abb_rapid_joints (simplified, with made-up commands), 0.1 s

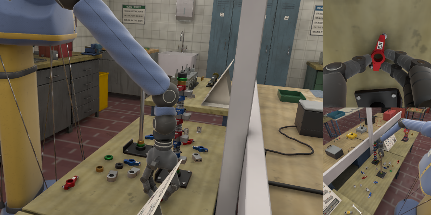R joints 73 57 -123 67 -43 8 -49, 682 -708 27, 0 0 -100, -90 43 1, 21, tips 0 -22 176, 15 24 178, -15 19 177. Torso joints 907. Base. Camera 650 -1614 602, 2 96 -28, 100 -1 6
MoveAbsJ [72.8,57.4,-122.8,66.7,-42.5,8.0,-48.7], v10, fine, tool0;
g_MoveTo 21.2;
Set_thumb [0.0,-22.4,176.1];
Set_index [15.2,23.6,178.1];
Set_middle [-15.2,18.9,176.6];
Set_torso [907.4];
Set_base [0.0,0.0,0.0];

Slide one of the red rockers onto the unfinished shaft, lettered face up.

MoveAbsJ [73.6,58.0,-122.7,67.8,-43.3,7.5,-48.7], v50, fine, tool0;
g_MoveTo 6.5;
Set_thumb [0.0,-15.2,173.0];
Set_index [15.2,13.6,175.2];
Set_middle [-15.2,16.7,175.5];
